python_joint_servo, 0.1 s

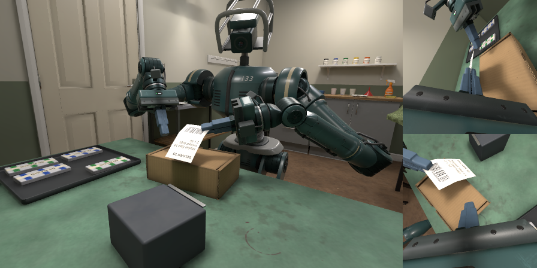R joints 74 26 -56 101 -102 85 2, 496 -7 932, 24 50 -84, 91 -42 1, 0. L joints 27 51 -20 125 -98 43 -82, 472 121 953, 55 -81 -22, -42 -3 -91, 0. Torso joints 258. Base. Camera 913 427 1070, -78 -57 -24, -59 81 2
right.servo_j([1.294, 0.449, -0.979, 1.757, -1.788, 1.487, 0.035])
right.gripper.move(0.000)
left.servo_j([0.472, 0.891, -0.352, 2.185, -1.711, 0.744, -1.439])
left.gripper.move(0.000)
torso.move(0.258)
base.move(0.000, 0.000, 0.000)

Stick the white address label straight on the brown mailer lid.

left.servo_j([0.406, 0.887, -0.351, 2.313, -1.909, 0.729, -1.249])
